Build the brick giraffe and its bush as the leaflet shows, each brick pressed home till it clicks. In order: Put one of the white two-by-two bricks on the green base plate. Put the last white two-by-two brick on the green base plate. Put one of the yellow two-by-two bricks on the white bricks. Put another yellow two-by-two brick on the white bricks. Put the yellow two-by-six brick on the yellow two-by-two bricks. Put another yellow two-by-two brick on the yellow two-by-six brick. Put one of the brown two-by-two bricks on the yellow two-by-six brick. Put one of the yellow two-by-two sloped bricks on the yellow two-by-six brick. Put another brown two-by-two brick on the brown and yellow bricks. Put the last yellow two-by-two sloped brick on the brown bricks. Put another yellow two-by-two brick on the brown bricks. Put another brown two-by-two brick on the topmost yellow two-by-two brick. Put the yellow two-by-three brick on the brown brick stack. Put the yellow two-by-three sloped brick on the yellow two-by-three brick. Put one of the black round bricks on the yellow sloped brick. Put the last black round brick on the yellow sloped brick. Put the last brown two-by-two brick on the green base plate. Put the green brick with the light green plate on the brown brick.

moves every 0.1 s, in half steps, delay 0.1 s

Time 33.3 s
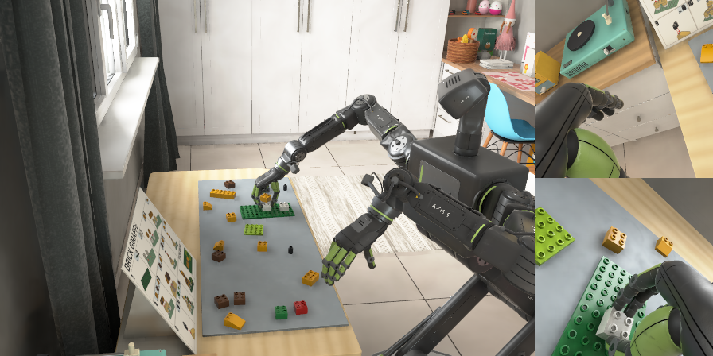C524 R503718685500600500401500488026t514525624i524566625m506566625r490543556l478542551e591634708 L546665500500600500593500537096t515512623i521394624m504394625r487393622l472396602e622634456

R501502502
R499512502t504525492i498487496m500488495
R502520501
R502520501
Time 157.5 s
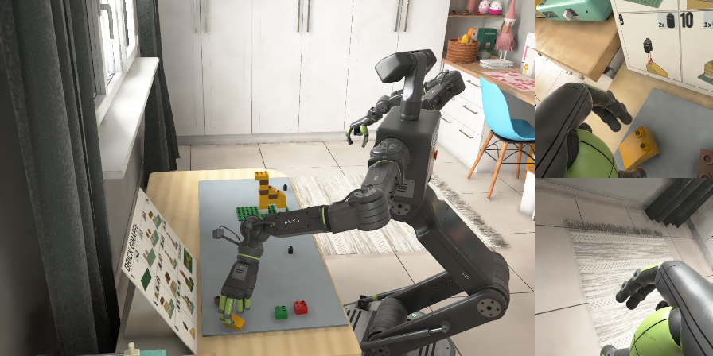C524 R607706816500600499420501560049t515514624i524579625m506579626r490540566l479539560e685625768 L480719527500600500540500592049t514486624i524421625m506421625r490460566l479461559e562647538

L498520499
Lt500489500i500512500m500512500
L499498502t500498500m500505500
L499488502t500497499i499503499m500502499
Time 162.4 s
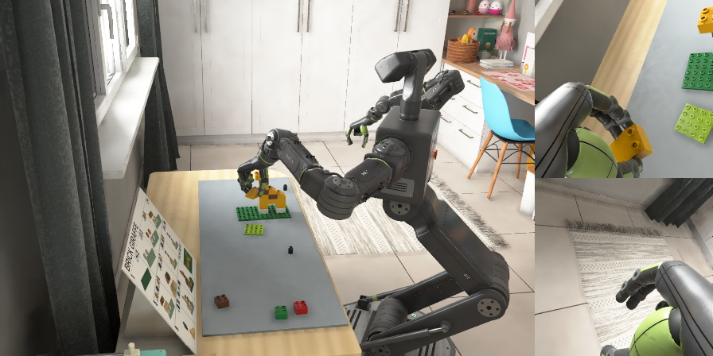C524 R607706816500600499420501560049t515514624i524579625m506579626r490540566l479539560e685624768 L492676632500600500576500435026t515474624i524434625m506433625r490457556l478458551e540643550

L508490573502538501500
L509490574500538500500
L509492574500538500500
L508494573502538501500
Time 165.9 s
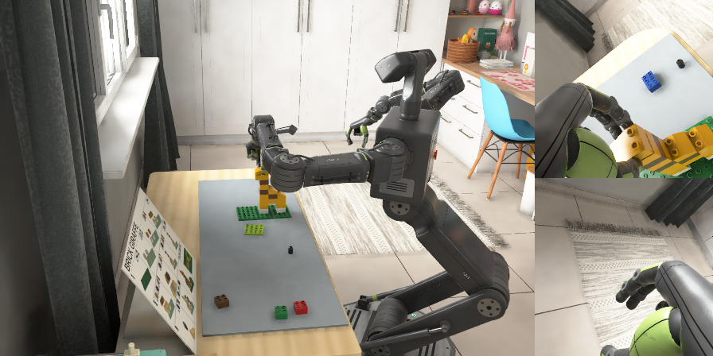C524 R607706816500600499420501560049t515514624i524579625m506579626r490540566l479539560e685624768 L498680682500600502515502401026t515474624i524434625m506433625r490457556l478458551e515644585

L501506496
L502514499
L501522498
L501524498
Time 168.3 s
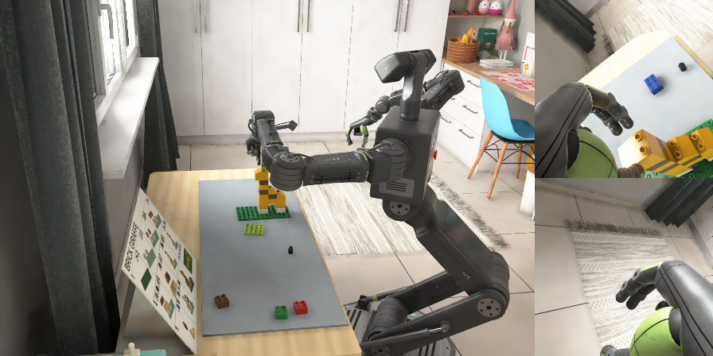C524 R606706816500600499420501560049t515514624i524579625m506579626r490540566l479539560e685624768 L498673683500600502515502401047t515485624i523424625m506423625r490459559l479460553e515640586

Lt500499500i500499500l500500502
Lt500499500r500501505l501500502
Lr500500502
Lr500500502l500500502
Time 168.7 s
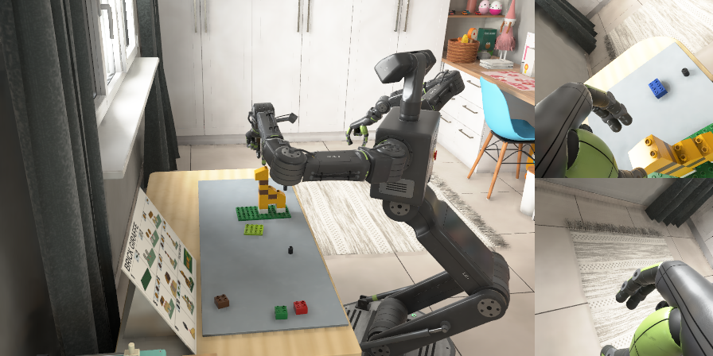C524 R606706816500600499420501560049t515514624i524579625m506579626r490540566l479539560e685624768 L498670682500600502515502401049t515485624i523422626m506422625r490460564l479461557e515639586

Ll500500502
Lt500501500i500498500
Lt500506501i499491501m499510495
Lt500516501i496482501m499526480
Lt500522499i493478499m500532461
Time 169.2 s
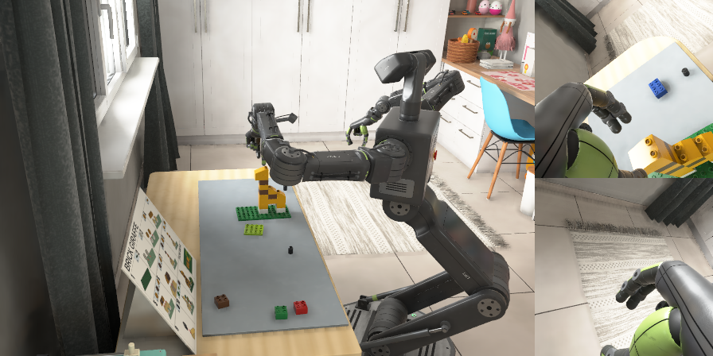C524 R606706816500600499420501560049t515514624i524579625m506579626r490540566l479539560e685624768 L498670682500600502515502401054t515492625i522412627m505434619r490460566l479461559e515639586

Lt500520498i494482497m501523457l500500501
Li495490497
Lm501501488
Lm500500496
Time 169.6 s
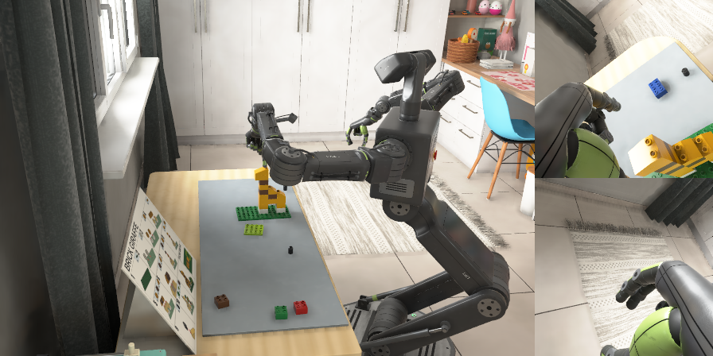C524 R606706816500600499420501560049t515514624i524579625m506579626r490540566l479539560e685624768 L498670682500600502515502401071t515511623i515394624m506456576r490460566l478461560e515639586

hold
L503492488t500485501i500512502
L508484473t500484501
L516486446t500486501i500513501
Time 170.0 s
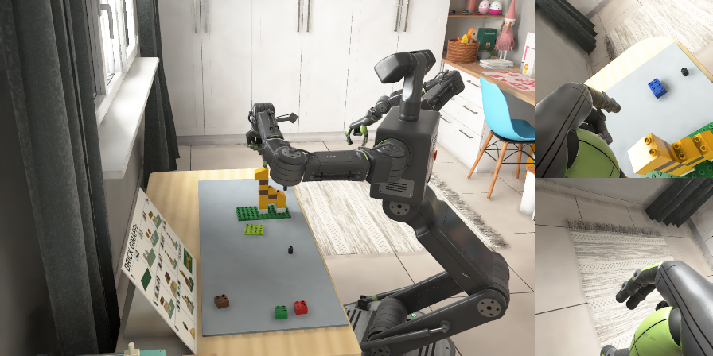C524 R606706816500600498420501560049t515514624i524579625m506579626r490540566l479539560e685624768 L499669680500600502515502401055t515500625i515404626m506456575r490460566l478461560e516639584

L526500420t500489500i500511500
L533516403498502499500t500487500i500511500
L533530401t500488500i500511500
L532538405t500489500i500511500
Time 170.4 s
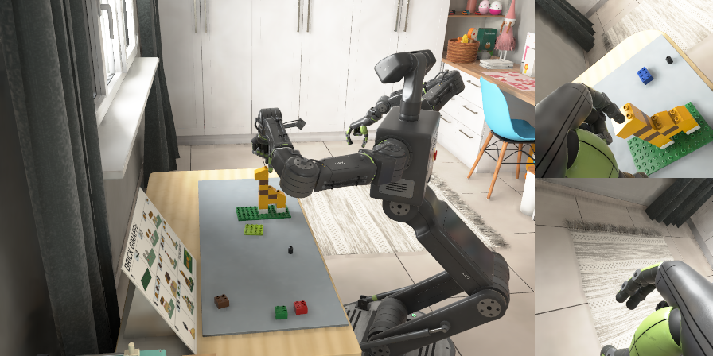C524 R606706816500600499420501560049t515514624i524579625m506579626r490540566l479539560e685624768 L505672661500600501515501401034t515486625i515417626m506456575r490460566l478461560e525642566

L532544407t500491500i500512500
L531550411501502498500t500498499i500504499m500500499
L528556412t501485497i502516497m500500497r500500498l501500498
L527560414t500498499i500505499m500500499r499500500l501500500
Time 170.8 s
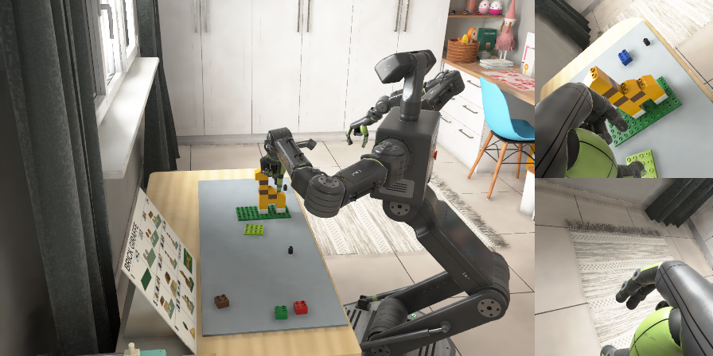C524 R607706816500600499420501560049t515514624i524579625m506579626r490540566l479539560e685624768 L512683642500600501514502401020t515477624i515429625m506456574r490460566l479461559e542647549

L528564419498502499500t501486497i502516497m500500498r500500498l500500499
L525568422t500503501i499497501m500500502r500500501l500500501
L524572426t500505501i499494501
L522576432
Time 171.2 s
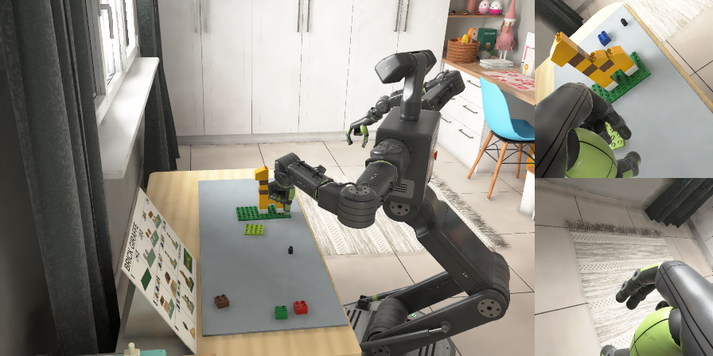C524 R607706816500600499420501560049t515514624i524579625m506579626r490540566l479539560e685624768 L518698624499600501513501401013t515473623i516434624m506456574r490460565l479461559e560646538

L520580439
L514574452
L509560471498502499500
L504538487
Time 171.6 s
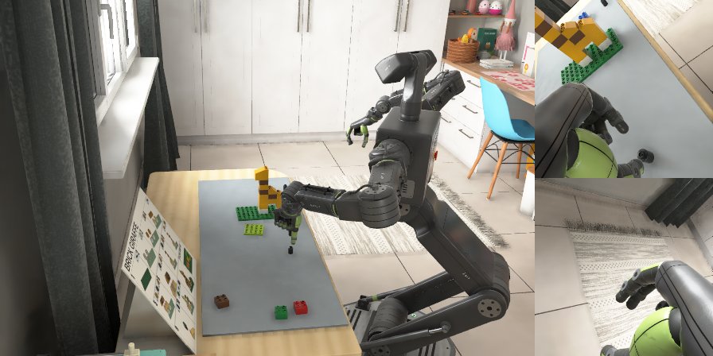C524 R607706816500600499420501560049t515514624i524579625m506579626r490540566l479539560e685624768 L521713614500600500513500401019t515477624i515429625m506456574r490460566l479461559e568644536

L499516496
hold
hold
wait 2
L497500503
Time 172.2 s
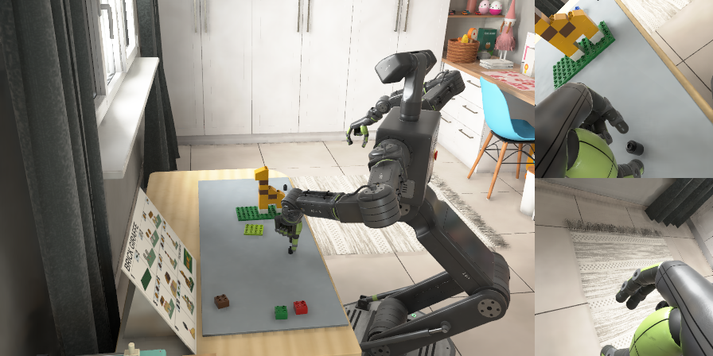C524 R607706816500600499420501560049t515514624i524579625m506579626r490540566l479539560e685624768 L522716613500600500512500401019t515477624i515429625m506456574r490460566l479461559e568644536

L496500505
hold
hold
hold
L497518497
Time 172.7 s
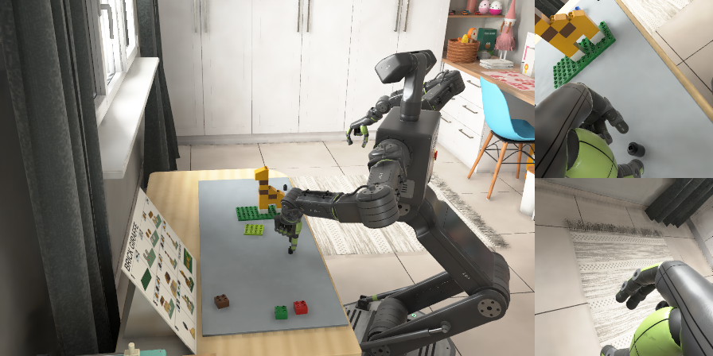C524 R607706816500600499420501560049t515514624i524579625m506579626r490540566l479539560e685624768 L521716614500600500512500401019t515477624i515429625m506456574r490460566l479461559e567644536

L495534496t500495500i500504500
L495528496t500489501i500510501
hold
Lt500499500i500501500
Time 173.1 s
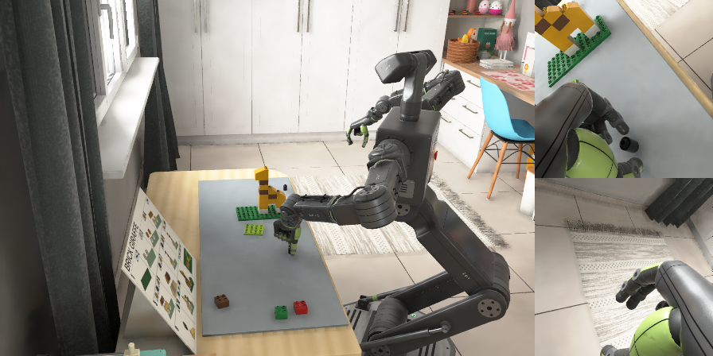C524 R607706816500600499420501560049t515514624i524579625m506579626r490540566l479539560e685624768 L521721613500600500512500401010t515471625i515435626m506456574r490460566l479461559e565645536

Lt500493498i501508498m500500499r500500499l500500499
L498496501t500497499i501505499r500500501l501500500
L498494501t500491498i501510498m500500498r500500499l500500499
L498486499t501487496i502513496m500500497r500500497l500500497
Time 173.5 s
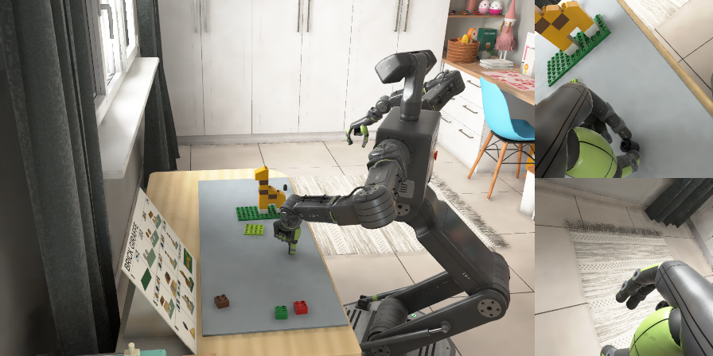C524 R607706816500600499420501560049t515514624i524579625m506579626r490540566l479539560e685624768 L521720613500600500512500401004t515467624i516440625m506456574r490460566l479461559e565645536

L498476499t501485495i502514495m500500497l501500497
L496462507m500500497r500500497
L494454515m500500497r500500497l501499498
L495468511t502487496m500500497l500500498
